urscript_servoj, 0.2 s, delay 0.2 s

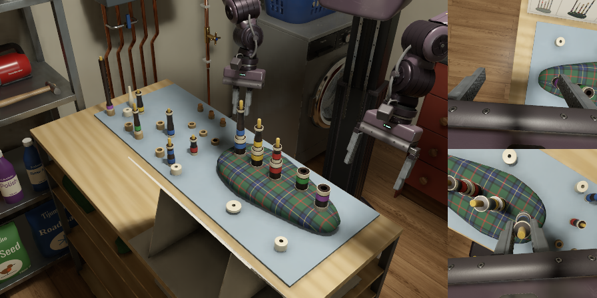R joints 88 41 -109 105 -57 -18 128, 503 -128 226, 28 11 -95, 37 -93 0, 22. L joints 107 49 -124 88 -51 1 120, 611 302 289, 34 -5 -94, -15 -99 0, 110. Torso joints 925. Base. Camera 1389 499 903, -63 -49 -60, -61 79 0
servoj([1.5417, 0.7170, -1.8952, 1.8346, -1.0019, -0.3106, 2.2402]) # right
rq_move(203) # right
servoj([1.8626, 0.8594, -2.1728, 1.5284, -0.8938, 0.0255, 2.1000]) # left
rq_move(0) # left
set_torso([0.925])
set_base([0.000, 0.000, 0.0000])

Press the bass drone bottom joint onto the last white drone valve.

servoj([1.5408, 0.7174, -1.8958, 1.8352, -1.0022, -0.3119, 2.2401]) # right
rq_move(148) # right
servoj([1.8650, 0.8622, -2.1726, 1.5330, -0.8952, 0.0236, 2.1010]) # left
set_base([0.000, 0.000, 0.0003])
